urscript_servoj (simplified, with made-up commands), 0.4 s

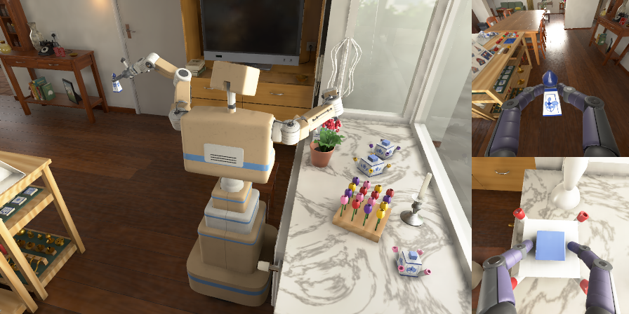R joints 110 42 -117 59 -47 7 -158, 647 -447 147, 58 0 -82, 1 -100 0, 57, tips 0 -37 146, 0 37 147. L joints 116 12 67 74 48 10 -12, 318 825 432, -2 90 -43, 100 3 1, 16, tips 0 17 145, 0 -15 146. Torso joints 336. Base. Camera -1254 -414 1110, 79 24 -56, 28 -96 -2
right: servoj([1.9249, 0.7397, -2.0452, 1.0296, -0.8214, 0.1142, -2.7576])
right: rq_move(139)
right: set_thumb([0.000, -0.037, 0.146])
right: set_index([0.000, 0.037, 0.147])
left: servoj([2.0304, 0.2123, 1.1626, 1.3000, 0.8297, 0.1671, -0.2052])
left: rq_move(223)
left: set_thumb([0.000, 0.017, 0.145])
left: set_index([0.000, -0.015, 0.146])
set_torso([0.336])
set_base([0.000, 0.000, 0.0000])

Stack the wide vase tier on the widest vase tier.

right: servoj([1.9871, 0.7584, -2.0420, 1.0642, -0.8781, 0.1173, -2.7531])
right: rq_move(158)
right: set_thumb([0.000, -0.034, 0.146])
right: set_index([0.000, 0.032, 0.146])
left: rq_move(254)
left: set_thumb([0.000, -0.004, 0.136])
left: set_index([0.000, 0.016, 0.129])
set_base([0.000, 0.000, 0.0003])
